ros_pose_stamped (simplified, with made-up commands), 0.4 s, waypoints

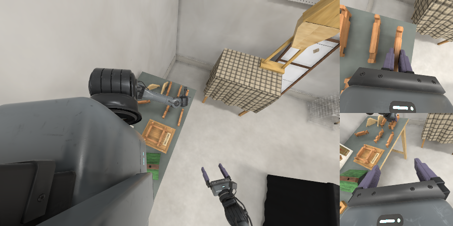R 396 -29 275, -8 81 -58, 100 6 -5, 94. L 370 551 75, 29 58 -76, 89 -45 0, 17. Base. Camera 167 56 984, 4 36 -93, 99 -11 0
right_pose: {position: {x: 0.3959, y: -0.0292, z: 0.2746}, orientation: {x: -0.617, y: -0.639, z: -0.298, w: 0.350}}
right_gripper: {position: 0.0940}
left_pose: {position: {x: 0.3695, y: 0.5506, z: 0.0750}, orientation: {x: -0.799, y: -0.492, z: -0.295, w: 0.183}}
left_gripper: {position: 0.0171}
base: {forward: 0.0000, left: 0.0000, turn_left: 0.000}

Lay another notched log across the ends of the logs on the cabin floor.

right_pose: {position: {x: 0.3953, y: -0.0291, z: 0.2742}, orientation: {x: -0.617, y: -0.639, z: -0.298, w: 0.350}}
left_pose: {position: {x: 0.2752, y: 0.4489, z: 0.1070}, orientation: {x: -0.893, y: -0.289, z: -0.328, w: 0.109}}
left_gripper: {position: 0.0001}
base: {forward: 0.0001, left: -0.0001, turn_left: 0.000}
